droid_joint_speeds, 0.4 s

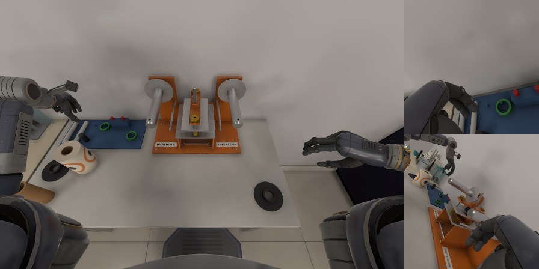R joints 97 38 -42 103 107 -113 -57, 313 -338 263, 24 41 -88, 44 77 47, 49, tips 15 15 125, 24 79 126, 6 79 125, -10 40 66, -21 39 59. L joints 72 62 -58 84 41 -80 20, 524 505 221, 1 2 -100, -90 -44 -1, 44, tips 15 -17 124, 24 -76 125, 6 -77 125, -10 -40 66, -21 -39 60. Torso joints 580. Base. Head 0 54. Camera 105 0 671, 58 0 -81, 0 -100 0

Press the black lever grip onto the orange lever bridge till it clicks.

[0.00, 0.00, 0.00, 0.00, 0.00, 0.00, 0.00, 0.49, 0.000, 0.000, 0.000, 0.000, 0.000, 0.000, 0.000, 0.000, 0.000, 0.000, 0.000, 0.000, 0.000, 0.000, 0.000, -0.15, -0.10, 0.03, -0.71, -0.36, 0.41, 0.23, 0.53, 0.000, 0.000, 0.000, 0.000, 0.000, 0.000, 0.000, 0.000, 0.000, 0.000, 0.000, 0.000, 0.000, 0.000, 0.000, 0.001, 0.000, 0.000, 0.000, 0.00, 0.00]
